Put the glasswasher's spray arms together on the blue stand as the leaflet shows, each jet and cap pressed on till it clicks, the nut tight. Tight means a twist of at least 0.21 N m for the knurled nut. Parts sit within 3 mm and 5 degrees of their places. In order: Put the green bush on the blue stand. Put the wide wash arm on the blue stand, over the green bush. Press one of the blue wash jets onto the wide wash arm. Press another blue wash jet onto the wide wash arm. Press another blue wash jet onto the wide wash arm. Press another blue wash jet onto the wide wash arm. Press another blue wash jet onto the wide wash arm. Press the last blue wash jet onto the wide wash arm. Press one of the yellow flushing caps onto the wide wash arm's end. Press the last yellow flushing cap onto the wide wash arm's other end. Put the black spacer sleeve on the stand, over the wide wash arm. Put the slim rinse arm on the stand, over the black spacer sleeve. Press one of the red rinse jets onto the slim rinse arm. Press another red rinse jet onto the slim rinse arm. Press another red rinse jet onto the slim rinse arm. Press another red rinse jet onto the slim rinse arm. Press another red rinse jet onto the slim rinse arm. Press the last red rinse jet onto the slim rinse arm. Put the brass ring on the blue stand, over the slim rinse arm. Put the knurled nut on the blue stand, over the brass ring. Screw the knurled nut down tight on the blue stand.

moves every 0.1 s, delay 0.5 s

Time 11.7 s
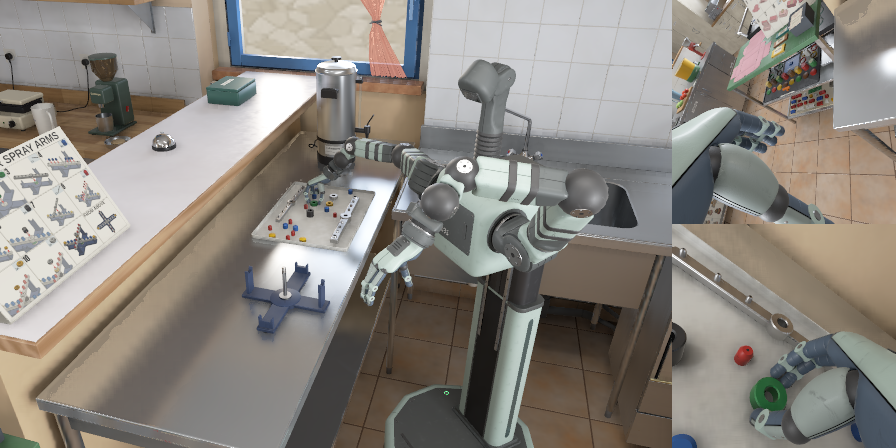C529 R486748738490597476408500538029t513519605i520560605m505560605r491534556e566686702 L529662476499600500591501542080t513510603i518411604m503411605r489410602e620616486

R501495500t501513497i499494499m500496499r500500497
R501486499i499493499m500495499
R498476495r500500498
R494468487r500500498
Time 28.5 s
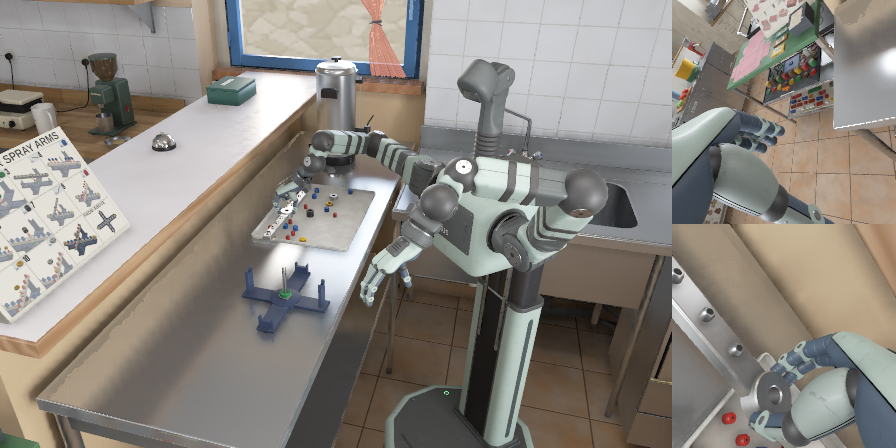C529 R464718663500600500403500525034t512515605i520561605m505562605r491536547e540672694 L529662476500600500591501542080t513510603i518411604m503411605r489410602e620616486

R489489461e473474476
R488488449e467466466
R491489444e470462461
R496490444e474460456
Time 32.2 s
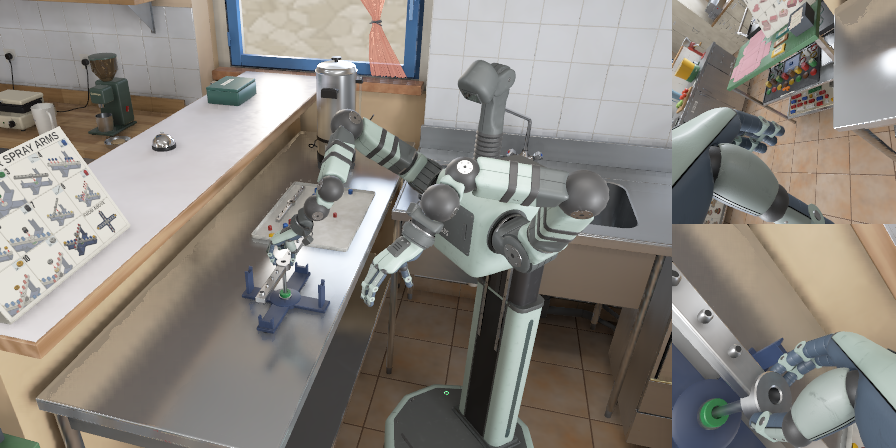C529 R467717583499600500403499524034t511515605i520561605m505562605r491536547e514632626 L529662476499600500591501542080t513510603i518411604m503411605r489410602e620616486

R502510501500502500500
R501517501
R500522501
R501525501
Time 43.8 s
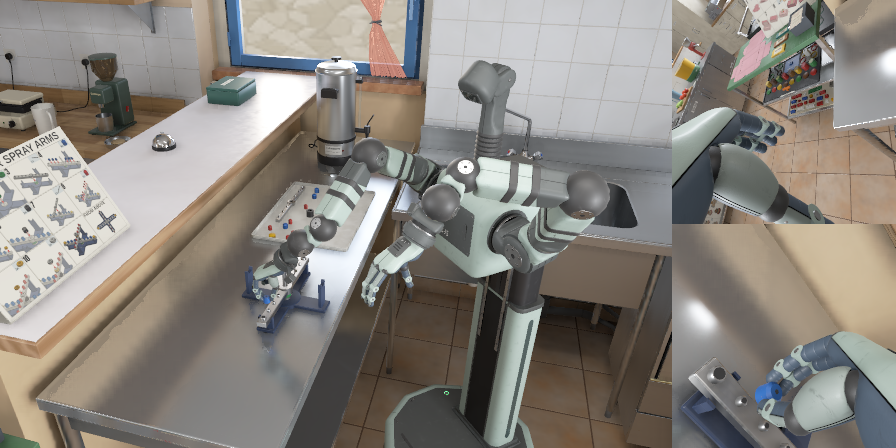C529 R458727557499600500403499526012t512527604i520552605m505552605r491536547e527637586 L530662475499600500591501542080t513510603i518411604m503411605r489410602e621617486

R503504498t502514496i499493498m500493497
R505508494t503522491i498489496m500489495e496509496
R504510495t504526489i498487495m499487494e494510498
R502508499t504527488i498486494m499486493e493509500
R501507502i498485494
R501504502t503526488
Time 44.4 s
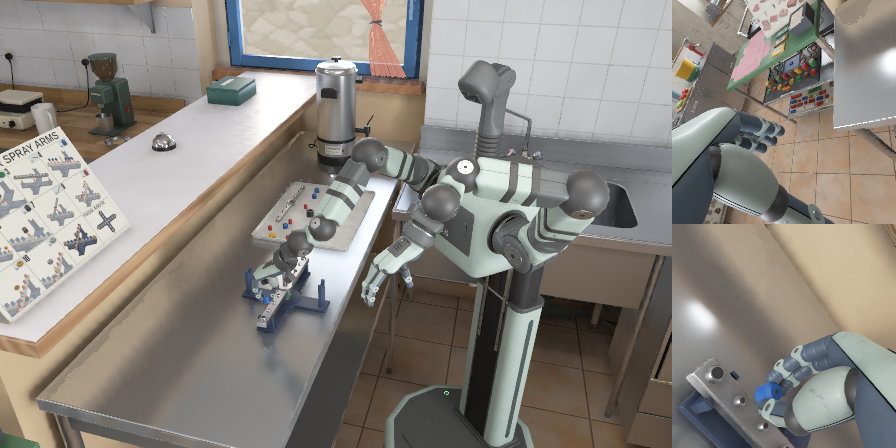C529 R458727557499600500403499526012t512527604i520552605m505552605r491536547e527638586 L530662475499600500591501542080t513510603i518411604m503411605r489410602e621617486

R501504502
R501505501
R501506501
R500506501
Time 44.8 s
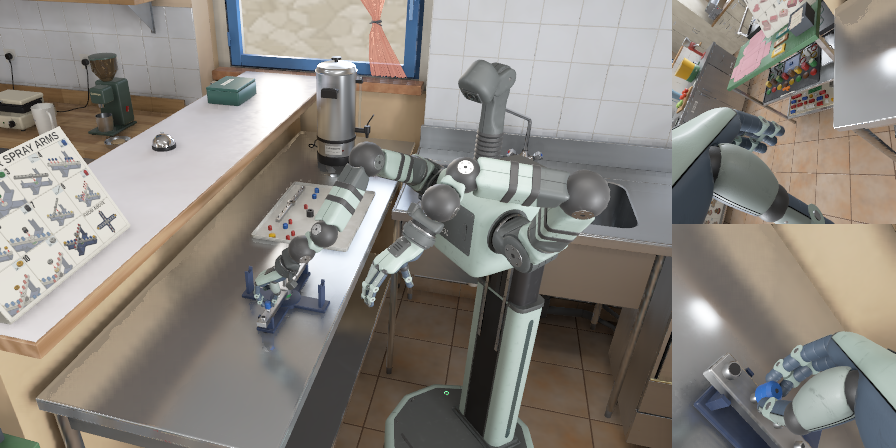C529 R459731555499600500403499526010t513528604i520552605m505551605r491536547e525640585 L530662475499600500591501542080t513510603i518411604m503411605r489410602e620616486

R500506501
R501508501
R501508501
hold
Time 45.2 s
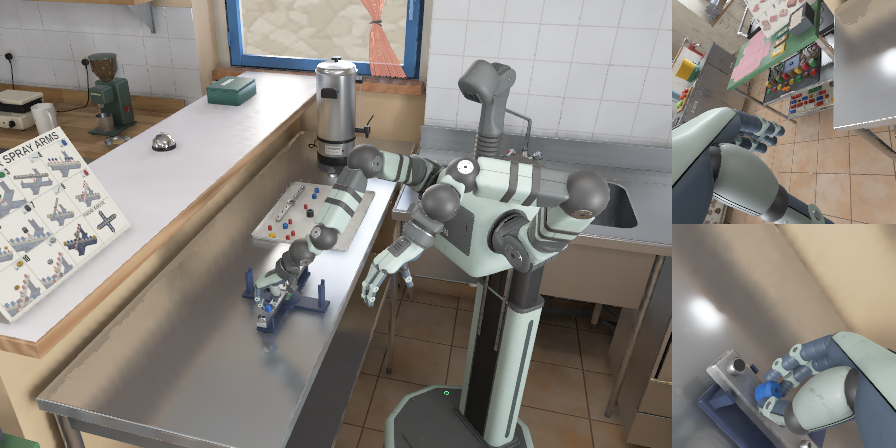C529 R459733555499600500403499526010t512528604i522551605m505550605r491536547e525642585 L530662475499600500591501542080t513510603i518411604m503411605r489410602e621616486

hold
hold
R501503501t502514495i498494498m500494498
R501500502500500500500t500501500i500500501m500499500
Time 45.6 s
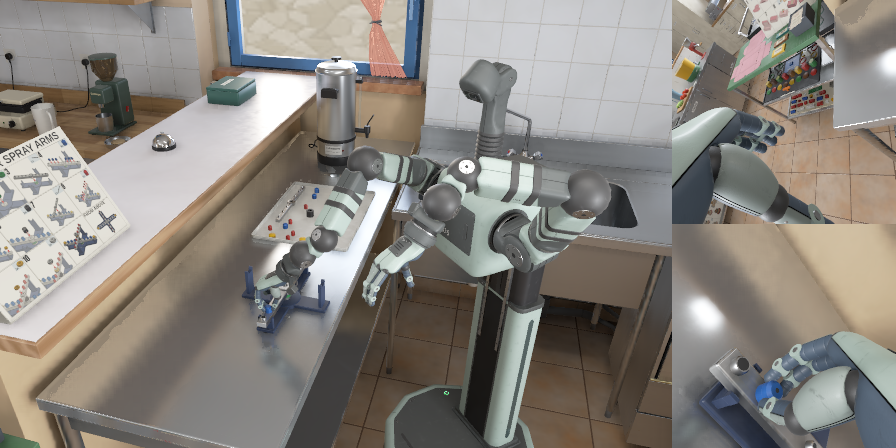C529 R459734555498600500404498526010t512528604i522550605m505550604r491536547e524643585 L530662476499600500591501542080t513510603i518411604m503411605r489410602e620616486

Rt500499500i500501500m500501500
hold
R502500501t500500499i500501499m500501499
R501498502i500501500m500501500
R500490504t500496500i500505500m500505500
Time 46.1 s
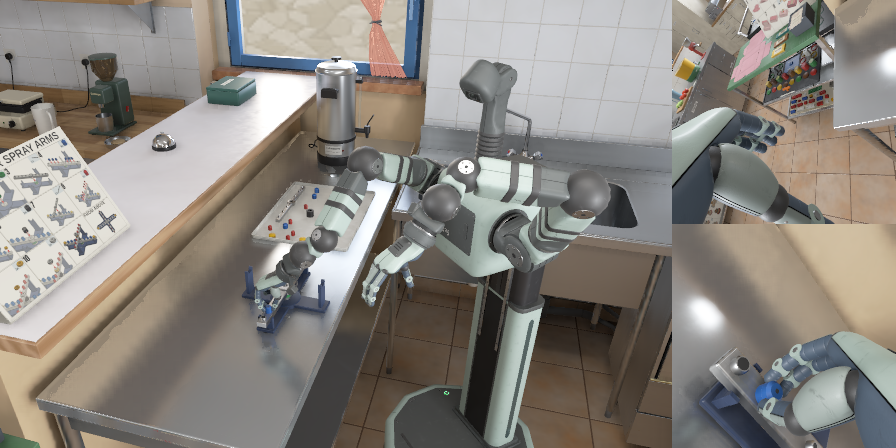C529 R459734555498600500404498526011t512527604i521551605m505550605r491536547e524643585 L530662475499600500591501542080t513510603i518411604m503411605r489410602e620616486

R499481509r500499502
R497475520t501494500i499507500m500506500r500499504
R495475532t501497500i499503500r500499504
R493478544r500499505
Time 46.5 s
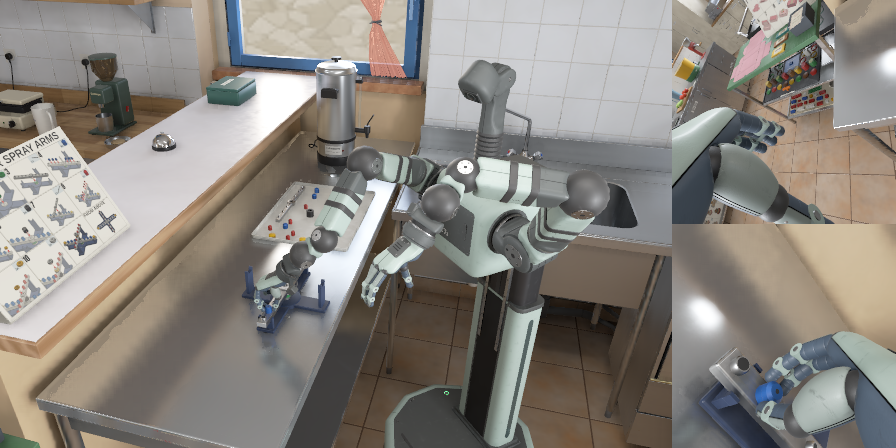C529 R459734555498600500404498526014t512525604i522552605m505552604r491536547e525642585 L530662475499600500591501542080t513510603i518411604m503411605r489410602e620616486

R492482552i499500501m500501501r500499504
R492487556r500499504
R493490557i499500500
R494493557500501500500
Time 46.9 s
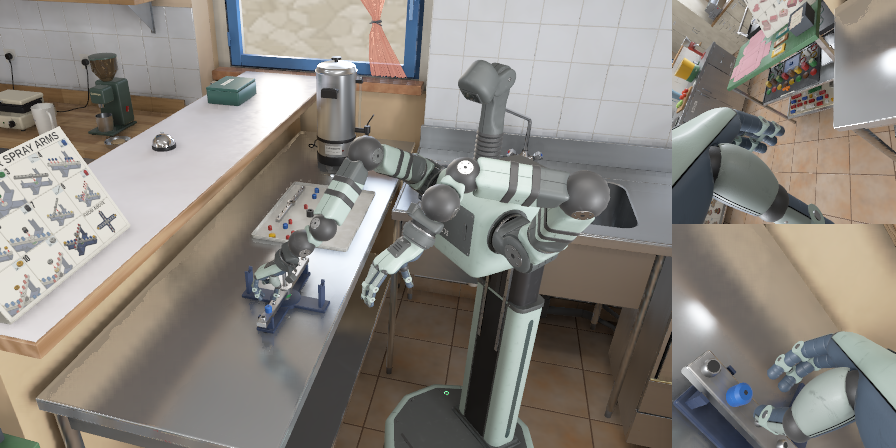C529 R457725563498600500404498526026t512520604i521559605m505558604r492535550e525634591 L530662475499600500591501542080t513510603i518411604m503411605r489410602e621616486

R495495558
R496497558
R498498558
R499499557500501499500
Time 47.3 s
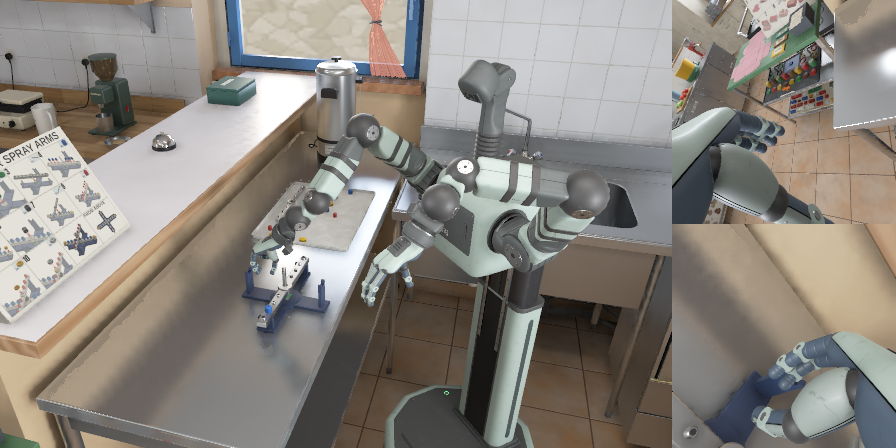C529 R454720585498600500404498527027t512520604i520559606m505559605r492534555e524625606 L530662476499600500591501542080t513510603i518411604m503411605r489410602e620616486

R499500557
R500502557
R502503557
R503504557
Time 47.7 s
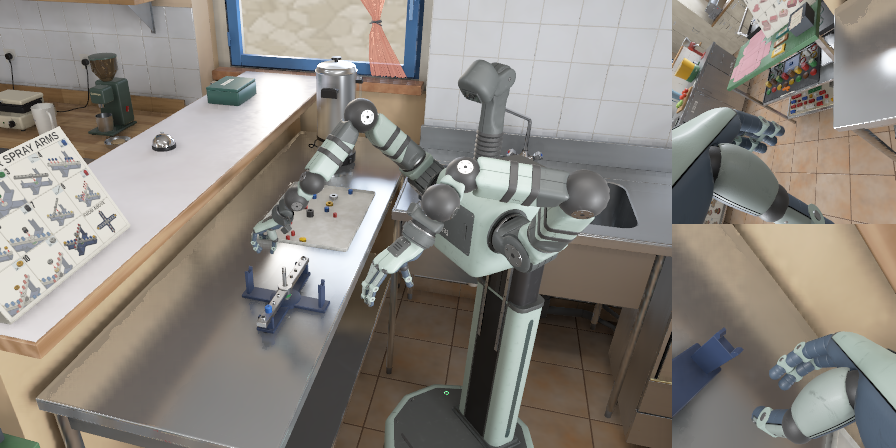C529 R453718609498600500404498527027t512520604i520559605m505559605r492534555e523621623 L530662476499600500591501542080t513510603i518411604m503411605r489410602e621616485

R504505557500501500500
R505506557
R506507557
R507508556
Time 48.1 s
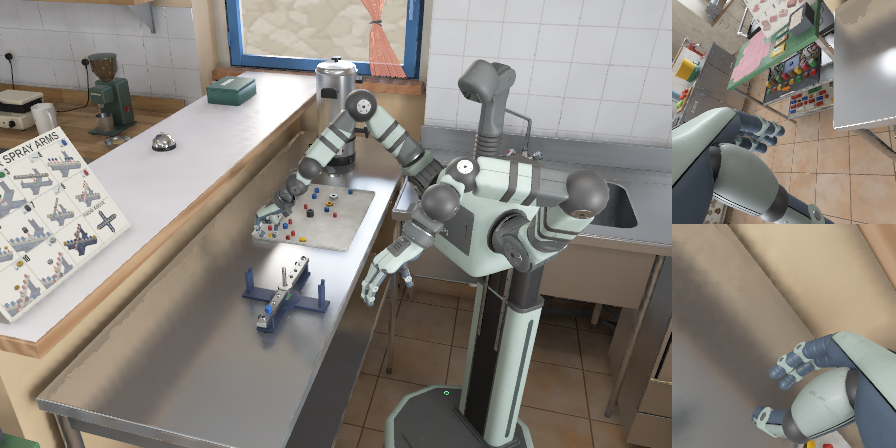C529 R453719633499600500404499528027t512520604i520559605m505559605r492534555e525620639 L530662476499600500591501542080t513510603i518411604m503411605r489410602e620616485

R508509555500501500500
R509512553e504512524
R510514552500501500500e498511512
R510515546e493512506
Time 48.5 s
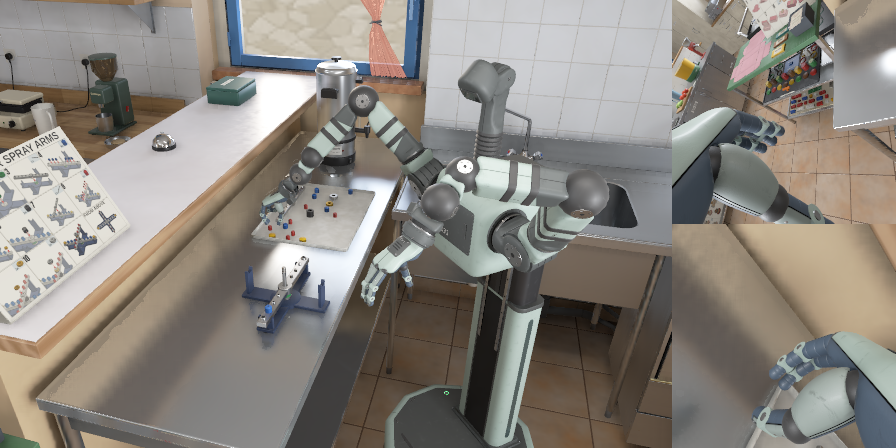C529 R454722654499600500404499529027t512520604i520559605m505559605r492534555e527622651 L530662476499600500591501542080t513510603i518411604m503411605r489410602e620616485

R508515537e494514510
R507516526
R505514516
R503508508
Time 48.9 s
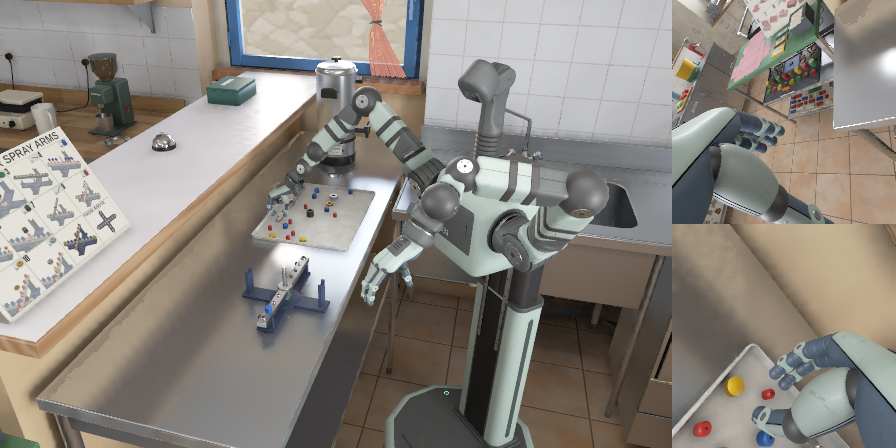C529 R459727681500600500405500530027t512520604i520559605m505559605r492534555e530627664 L530662476499600500591501542080t513510603i518411604m503411605r489410602e620616486

hold
R501499499
hold
hold
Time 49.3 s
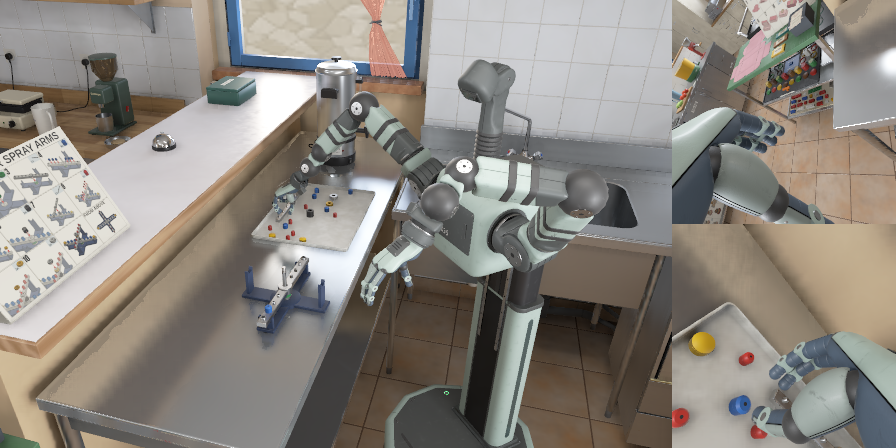C529 R461734693500600500405500530027t512520604i520559605m505559605r492534555e528633669 L529662476499600500591501542080t513510603i518411604m503411605r489410602e620616486

hold
R502499499
R502499498
hold
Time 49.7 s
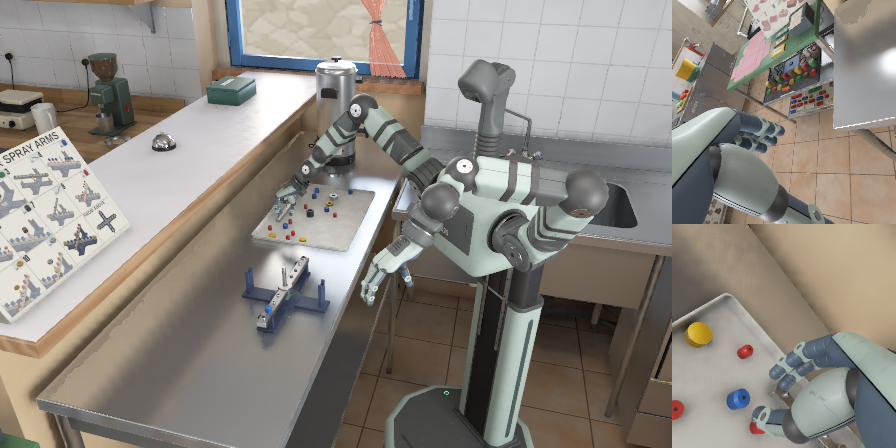C529 R461735693500600500405500530027t512520604i520559605m505559605r492534555e528633669 L529662476499600500591501542080t513510603i518411604m503411605r489410602e620616486

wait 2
R500509498500501500500
R499518497
R499521498500501501500
R500518499t500501500i500499500m500498500
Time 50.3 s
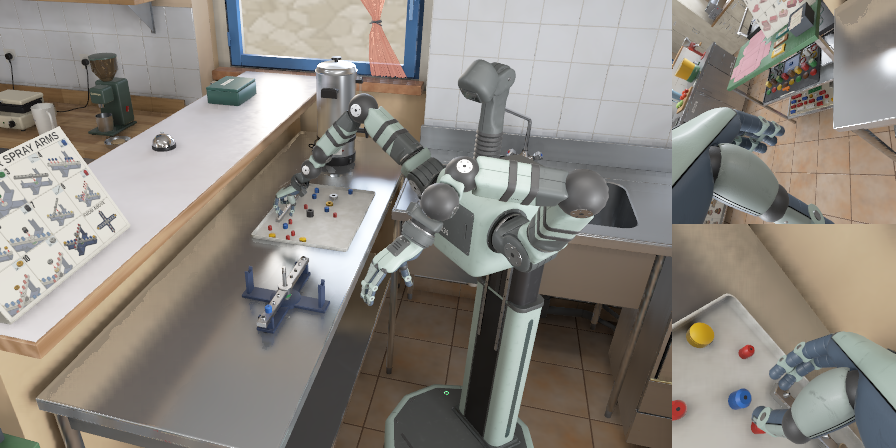C529 R461735693500600500405500530027t512520604i520559605m505559605r492534555e528633669 L529662476499600500591501542080t513510603i518411604m503411605r489410602e620616486

R501514500t500504500i500496500m500495500
R502510500m500495500
R502505499500500500500t500504500i500496500m500495500
R501500499t500504500i500496500m500495500
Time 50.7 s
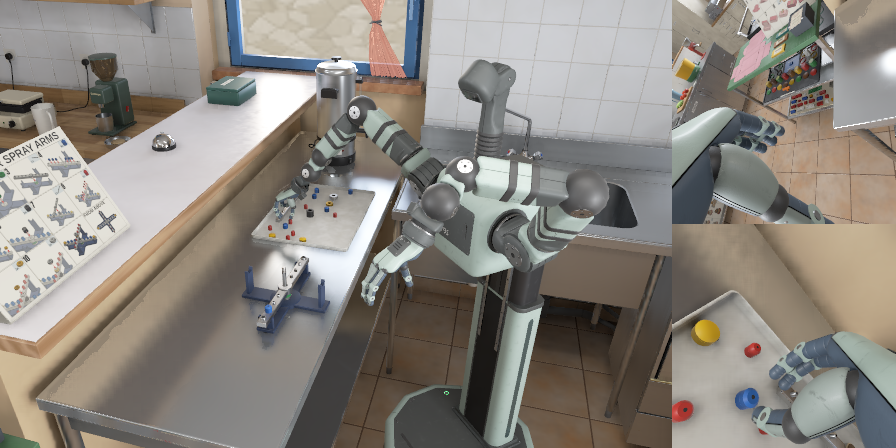C529 R461740692500600500405500531027t512520604i520559605m505559605r492534555e525637670 L530662476499600500591501542080t513510603i518411604m503411605r489410602e620616486

Ri500496500m500495500
Rt500503500i500496500m500494499
Rt500499500i500496500m500500499
Rt500499500i500495500
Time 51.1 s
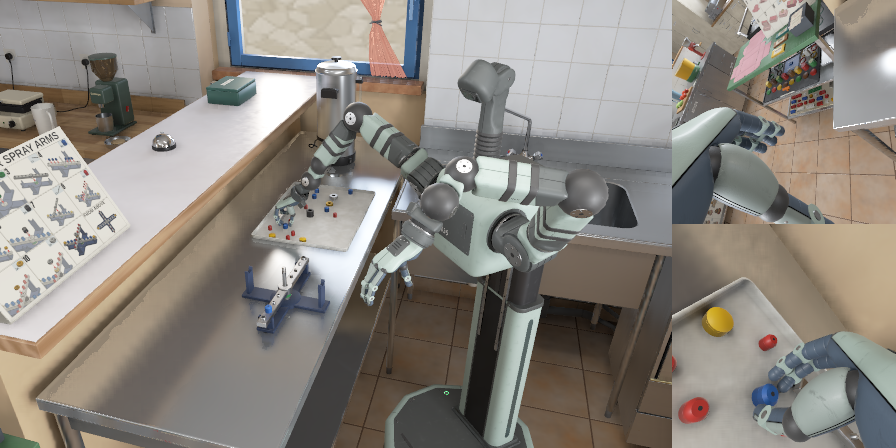C529 R461745692499600500405499531021t513522604i520556605m505555605r492534555e524641671 L529662476499600500591501542080t513510603i518411604m503411605r489410602e620616486

Rt500504499i500499500m500498499
Rt501510498i499499499m500495499r500500499
R501498499r500500497
R501491497t501507498
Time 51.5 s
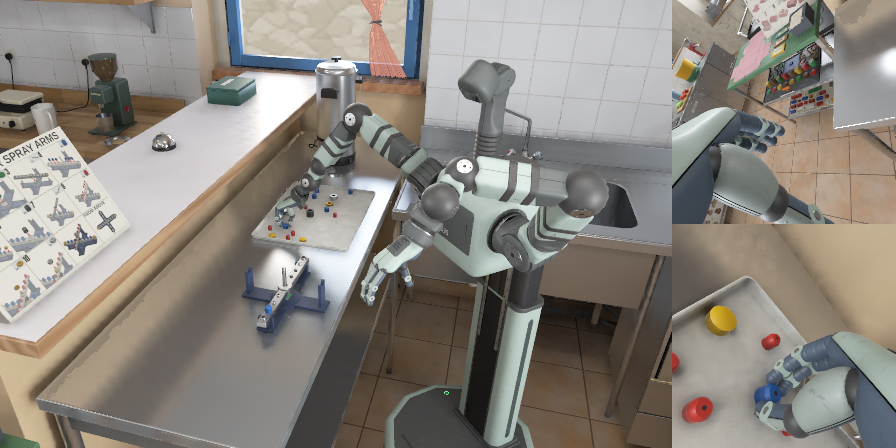C529 R461746692499600500405499531014t513524605i520551605m505550606r492534555e524641671 L529662476499600500591501542080t513510603i518411604m503411605r489410602e620616486

R500482494t500507498i500497499
R498474485t500507498i500496499m500495498r500500498
R497472475r500500498
R495472464r500500498
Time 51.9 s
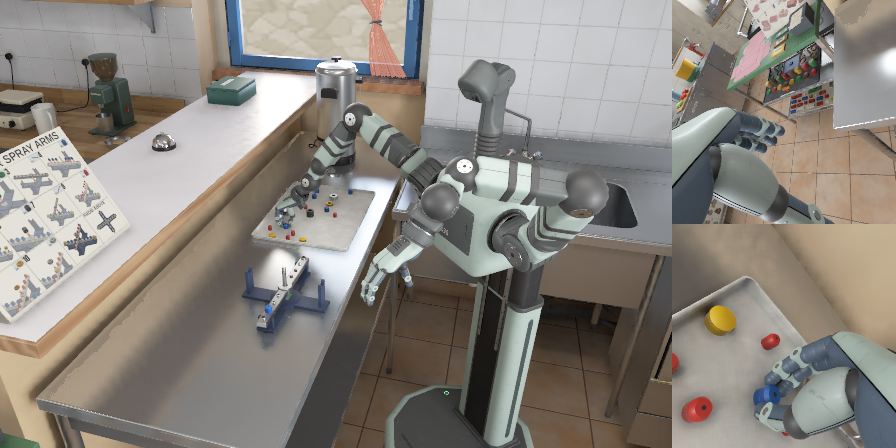C529 R461746692499600500405499531013t513525604i520551605m505550605r492534555e524641671 L529662476499600500591501542080t513510603i518411604m503411605r489410602e620616486

R493474457r500500498
R493477451
R495481450
R495484449r500501498
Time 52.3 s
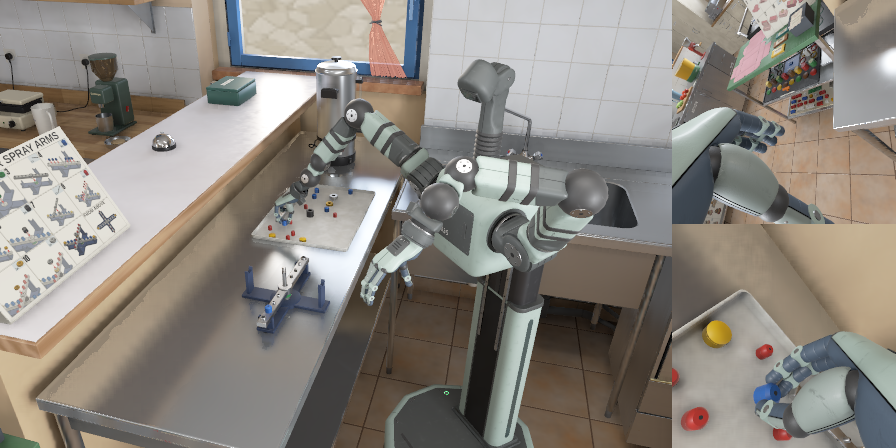C529 R460740689499600500405499531013t513525604i520551605m505550606r492534552e525636668 L529662476499600500591501542080t513510603i518411604m503411605r489410602e620616486

R496486448
R497488447
R498490448501500499500
R499491448m500495498r500501499
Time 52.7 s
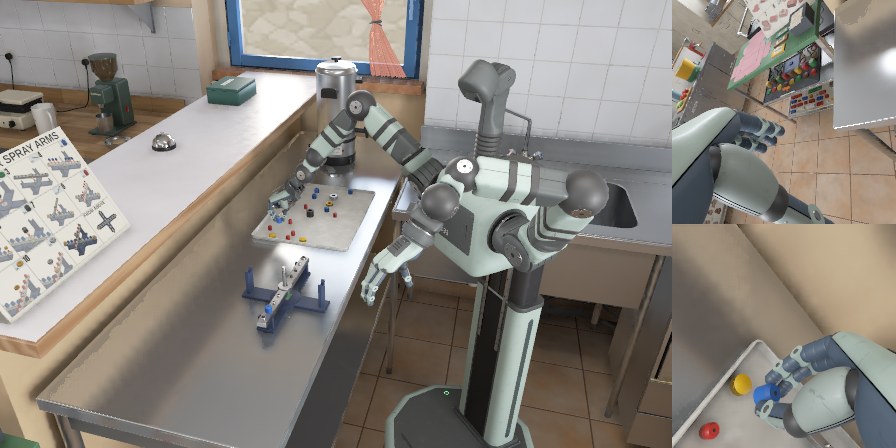C529 R457729672499600500405499531013t513525604i520551605m505550606r492534550e525627658 L529662476499600500591501542080t513510603i518411604m503411605r489410602e620616486

R500492446
R502493447e500499468
R502494447
R503495447
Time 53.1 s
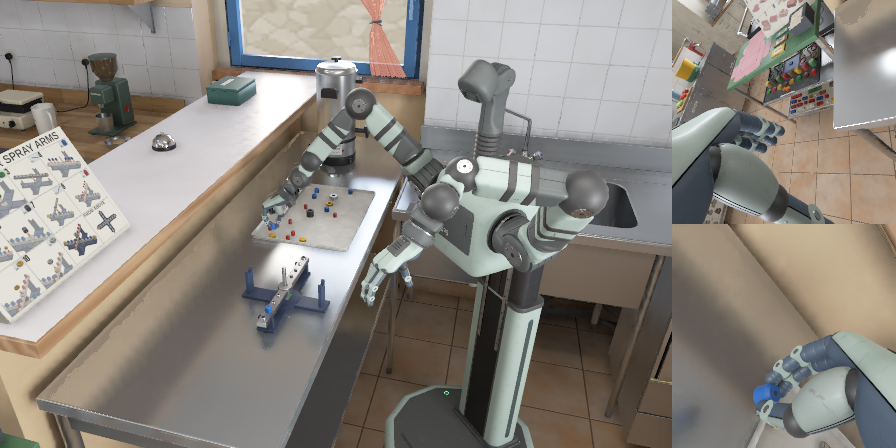C529 R454723647499600500405499532013t513525604i520551605m505550606r492535548e524621640 L529662476499600500591501542080t513510603i518411604m503411605r489410602e620616486

R505497447
R506498447t500508498m499494497
R506499447r500501500
R507500448
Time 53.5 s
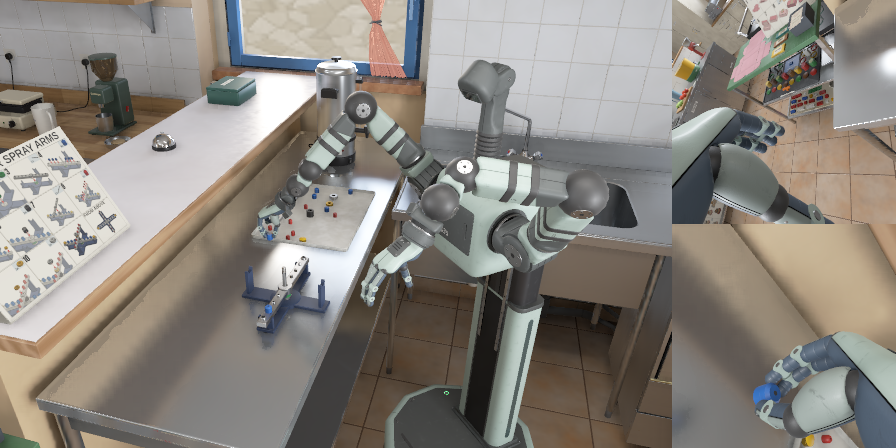C529 R453720625500600501405499532013t513525604i520551605m506550605r492536547e524620626 L530662476499600500591501542080t513510603i518411604m503411605r489410602e620616486

R509502449i499496499
R510504449
R510506452
R510508458t500509498
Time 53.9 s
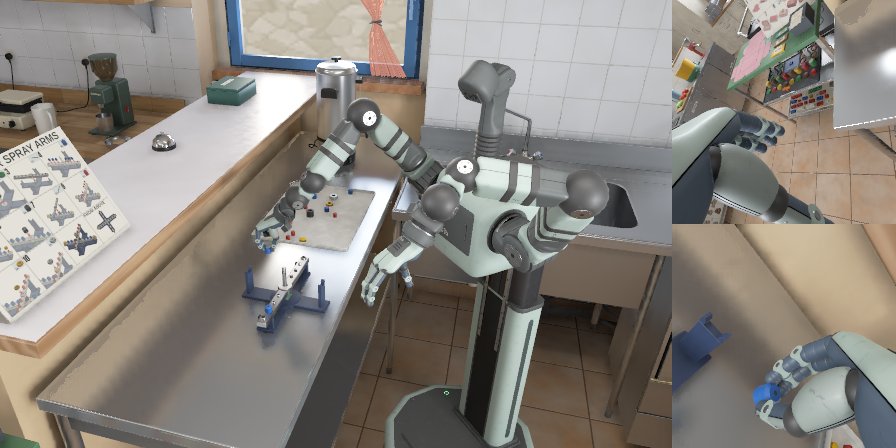C529 R455719602500600501405499531012t513525604i520551605m505550605r492536547e526622611 L530662476499600500591501542080t513510603i518411604m503411605r489410602e620616486

R509511466
R506513477
R504513486
R502508495
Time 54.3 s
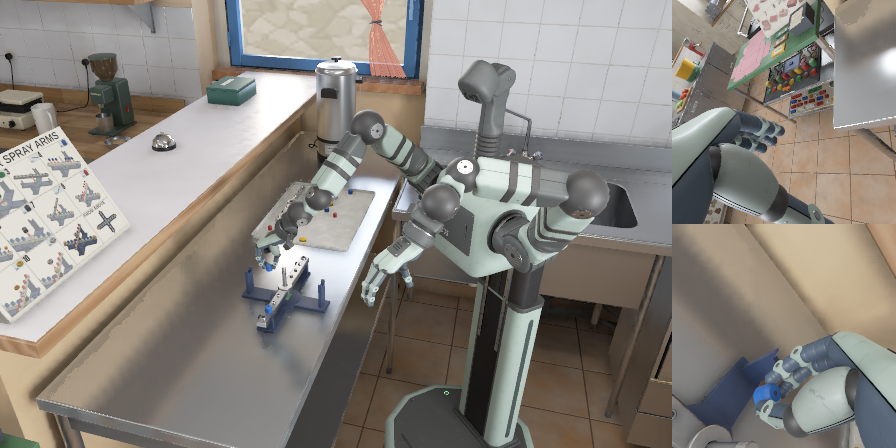C529 R457720582500600501405500531012t513525604i520551605m505549605r492536547e527625600 L530662476499600500591501542080t513510603i518411604m503411605r489410602e620616486

hold
hold
hold
hold
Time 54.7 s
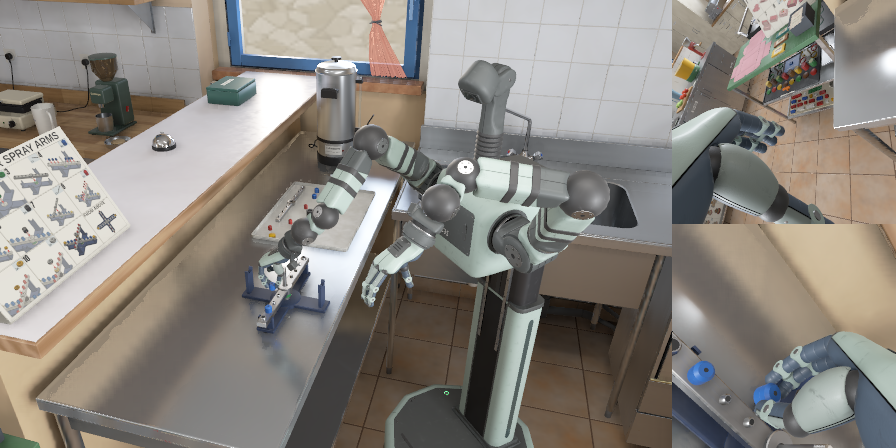C529 R461725566500600501405500531012t513525605i520551605m505549605r492536547e528632589 L530662475499600500591501542080t513510603i518411604m503411605r489410602e620616486

hold
R499500503
hold
hold
hold
